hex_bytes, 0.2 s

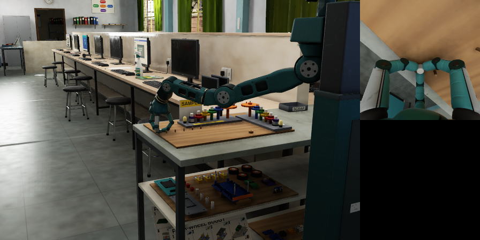R -95 462 1644, 0 100 0, 74 0 -67, 12, tips 0 -14 136, 13 7 137, -13 7 137. Base. Camera 1241, 0 24 97, 100 0 0

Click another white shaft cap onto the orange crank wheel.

8178077A480080080EFFF80080A7DE7DD7EA7CD81F7E97CC800800800
